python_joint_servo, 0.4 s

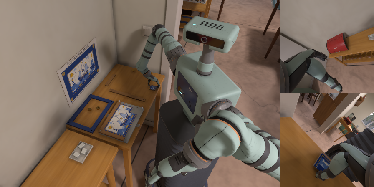R joints -25 95 -39 102 130 -66 -139, 38 -497 21, 0 0 -100, -78 63 0, 60, tips 12 3 104, 17 75 105, 3 76 105. L joints -12 114 53 95 140 -105 55, 377 413 576, 0 0 -100, -100 0 0, 81, tips 13 10 103, 18 -89 104, 3 -90 105. Torso joints 332. Base. Camera 511 601 1092, -23 -68 -70, -95 31 0
right.servo_j([-0.431, 1.652, -0.680, 1.781, 2.266, -1.152, -2.428])
right.gripper.move(0.060)
right.move_thumb(0.012, 0.003, 0.104)
right.move_index(0.017, 0.075, 0.105)
right.move_middle(0.003, 0.076, 0.105)
left.servo_j([-0.217, 1.995, 0.934, 1.661, 2.451, -1.838, 0.958])
left.gripper.move(0.081)
left.move_thumb(0.013, 0.010, 0.103)
left.move_index(0.018, -0.089, 0.104)
left.move_middle(0.003, -0.090, 0.105)
torso.move(0.332)
base.move(0.000, 0.000, 0.000)

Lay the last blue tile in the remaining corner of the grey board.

right.servo_j([-0.410, 1.614, -0.689, 1.755, 2.242, -1.171, -2.414])
left.servo_j([-0.217, 1.995, 0.934, 1.662, 2.451, -1.839, 0.959])
